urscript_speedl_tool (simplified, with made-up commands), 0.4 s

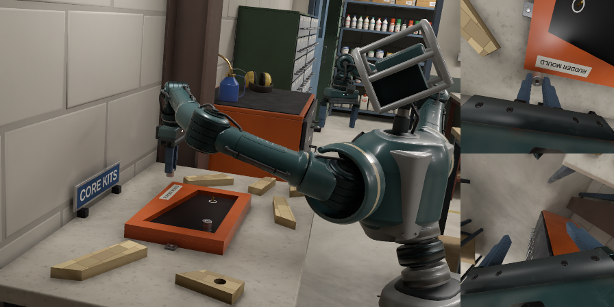R 400 326 1844, 0 100 0, -94 0 -34, 110. L -125 424 1459, 0 100 0, -22 0 -98, 21. Base. Camera 509, 2 24 97, 100 -10 0

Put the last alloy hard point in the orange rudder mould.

right: speedl(in_tool([0.000, 0.000, 0.000, 0.00, 0.00, 0.00]), a=5)
right: rq_move(0)
left: speedl(in_tool([0.254, 0.083, 0.012, 0.00, 0.00, 0.00]), a=5)
left: rq_move(221)
set_base([0.000, 0.000, 0.000])
